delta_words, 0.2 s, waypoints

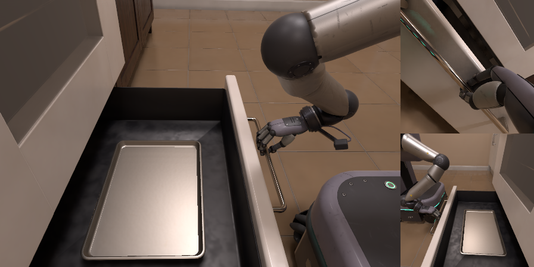R 184 454 495, -31 95 -2, -95 -31 -2, 0, tips 13 43 101, 16 53 105, 3 50 105, -11 54 102. Camera 649, 2 63 78, 100 -3 0

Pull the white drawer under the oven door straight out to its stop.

R right 2 up 3 away 1 tipaway 0t500499500i500501500m500501500r500501500
